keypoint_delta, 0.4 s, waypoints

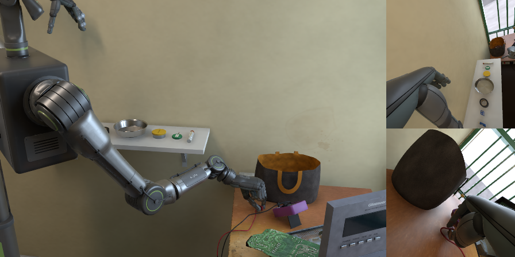R 262 869 1327, 36 91 -20, 93 -37 0, 0, tips 8 49 146, 19 67 150, 8 53 75, -12 51 66, -26 50 60. L -510 228 1634, 0 100 0, -80 0 -60, 114, tips 18 13 147, 25 -124 148, 5 -124 149, -15 -125 145, -33 -123 122. Camera 889, 0 38 93, 100 0 0

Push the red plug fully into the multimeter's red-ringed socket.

R500500500t501497500i499502499m500500500r499500500l501499501 L500500500500500500500500500
